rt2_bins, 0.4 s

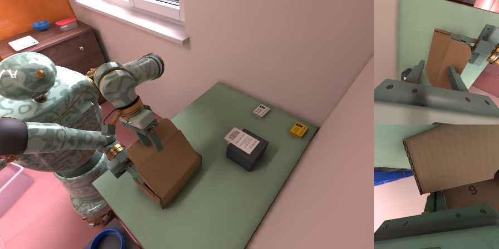R 610 -1 96, 97 -16 -19, 17 98 3, 3. L 622 68 225, 32 -2 -95, -94 9 -32, 58. Base. Camera 912 -141 686, -39 53 -75, 84 54 -6

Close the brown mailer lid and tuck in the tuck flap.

0 128 128 128 128 128 128 246 119 129 100 129 137 128 119 128 128 128
